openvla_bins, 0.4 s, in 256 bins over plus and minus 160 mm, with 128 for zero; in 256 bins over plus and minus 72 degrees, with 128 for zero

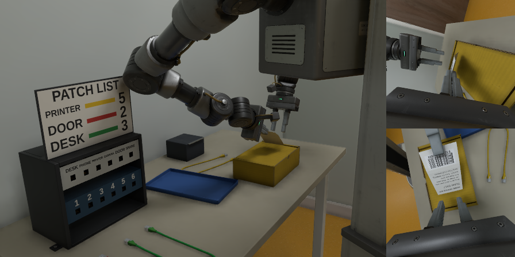R 318 -1 1304, -19 98 -4, -80 -13 59, 30. L 247 9 1211, 53 27 80, -26 95 -16, 0. Base. Camera 501, -4 -96 -27

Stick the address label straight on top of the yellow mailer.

123 133 124 128 126 128 69 123 155 128 128 128 128 0 128 128 128
